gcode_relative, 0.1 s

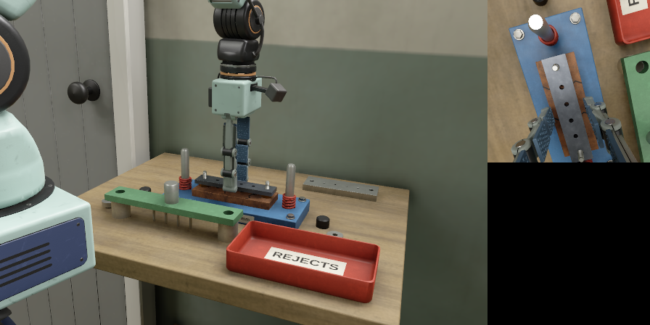R 464 -1 71, 0 -1 -100, -95 -31 0, 46. Base. Camera -134 -499 355, 74 59 -31, 63 -77 3

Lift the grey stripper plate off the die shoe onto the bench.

G91 G1 X0.0 Y0.0 Z0.0 A0.0 B0.0 C0.0 S5.7
